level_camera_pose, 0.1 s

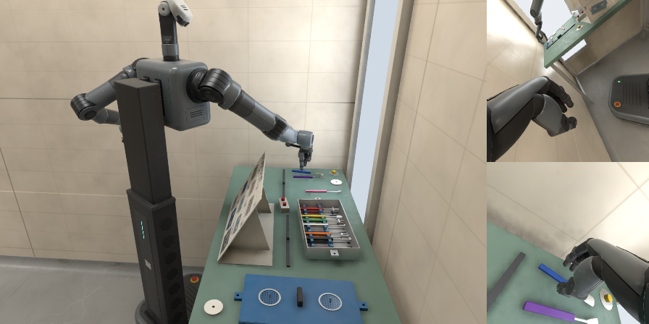R 309 765 1679, -1 100 0, 28 0 96, 35, tips 17 21 124, 26 73 125, 6 73 125, -13 40 67. L -501 745 1687, 0 100 1, -100 0 1, 19, tips 17 -29 123, 25 -65 124, 6 -64 124, -13 -40 67. Base. Camera 810, 0 40 91, 100 1 0
R577691670499600500528500596035t500500500i500500500m500500500r500500500 L375686672500600501400500501019t500500500i500500500m500500500r500500500 B500500500

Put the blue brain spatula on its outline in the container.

R577693670500600500528500596035 Lt501500500
